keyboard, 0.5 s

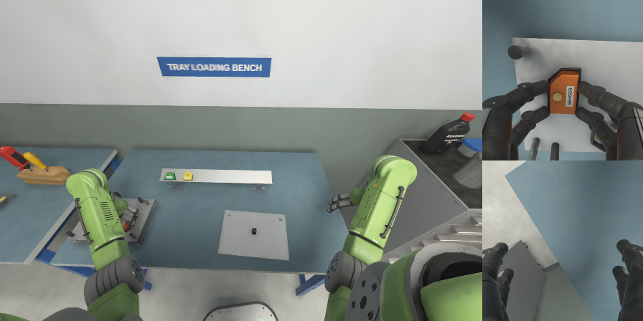R 417 611 313, 0 100 0, -88 0 47, 126, tips 18 -74 147, 18 74 147, -18 74 147, -18 -74 147. L -472 680 323, 0 100 0, -100 0 2, 32, tips 19 25 146, 18 -23 146, -18 -24 146, -18 25 146. Base. Camera 750, 0 71 70, 100 0 0

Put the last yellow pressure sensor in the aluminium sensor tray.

L> r2 z10 thumb 0 4 0 index 0 -6 0 middle 0 -5 0 ring 0 6 0
